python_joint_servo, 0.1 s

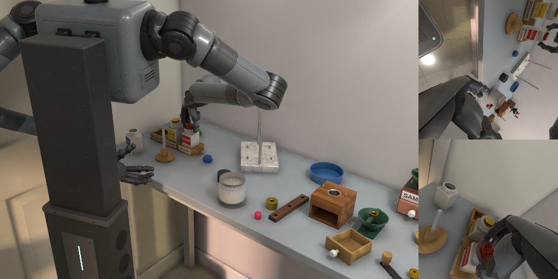R joints 23 55 -62 116 36 -41 16, 461 -89 107, 0 0 -100, 62 79 0, 45, tips 16 15 124, 26 77 125, 6 76 125, -13 40 67. L joints -57 30 -41 123 96 -31 42, 100 -67 143, 20 -91 35, -35 27 90, 96, tips 17 13 122, 29 -106 123, 6 -107 125, -18 -107 121. Torso joints 866. Base. Camera -967 -680 818, 84 30 -45, 34 -94 0
right.servo_j([0.404, 0.964, -1.078, 2.029, 0.630, -0.712, 0.282])
right.gripper.move(0.045)
right.move_thumb(0.016, 0.015, 0.124)
right.move_index(0.026, 0.077, 0.125)
right.move_middle(0.006, 0.076, 0.125)
right.move_ring(-0.013, 0.040, 0.067)
left.servo_j([-1.000, 0.519, -0.719, 2.155, 1.667, -0.533, 0.735])
left.gripper.move(0.096)
left.move_thumb(0.017, 0.013, 0.122)
left.move_index(0.029, -0.106, 0.123)
left.move_middle(0.006, -0.107, 0.125)
left.move_ring(-0.018, -0.107, 0.121)
torso.move(0.866)
base.move(0.000, 0.000, 0.000)

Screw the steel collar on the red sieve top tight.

right.servo_j([0.249, 0.847, -0.981, 2.042, 0.310, -0.870, 0.605])
right.gripper.move(0.031)
right.move_thumb(0.017, 0.018, 0.123)
right.move_middle(0.006, 0.075, 0.124)
left.servo_j([-1.001, 0.519, -0.718, 2.155, 1.669, -0.534, 0.732])
